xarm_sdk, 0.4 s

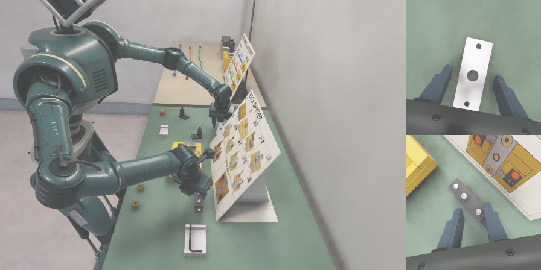R 454 -254 51, 21 37 -90, 86 -51 -1, 30. L 561 228 26, 8 35 -93, 97 -25 -1, 62. Base. Camera 435 -957 705, 3 85 -53, 100 -1 5
right.set_servo_cartesian([453.8, -253.6, 51.3, -179.1, -25.3, 58.8])
right.set_gripper_position(230)
left.set_servo_cartesian([561.3, 228.3, 26.2, -179.4, -21.1, 75.5])
left.set_gripper_position(477)
base.move(0.0, 0.0, 0.0)

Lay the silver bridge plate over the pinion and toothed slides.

right.set_servo_cartesian([453.8, -253.5, 51.3, -179.1, -25.3, 58.8])
left.set_servo_cartesian([561.6, 232.5, 15.2, -179.5, -21.1, 75.8])
